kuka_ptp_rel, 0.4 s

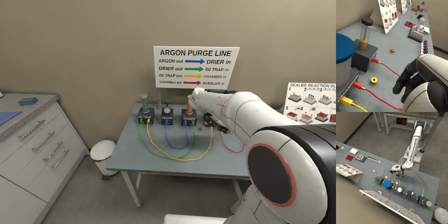R joints -6 1 115 -68 75 103, 576 -94 965, 26 -4 -96, -2 -100 3, 25, tips 23 34 155, 24 99 156, 9 62 105, -14 57 92, -30 55 83. Torso joints 412. Base. Camera 27 161 1491, 79 4 -62, 6 -100 0

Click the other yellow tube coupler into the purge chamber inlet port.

PTP_REL {A1 0.62, A2 -7.31, A3 2.52, A4 2.47, A5 2.37, A6 -6.21}
GRIP(24.8)
SET_ring({ring_x 0.0, ring_y 0.5, ring_z 1.2})
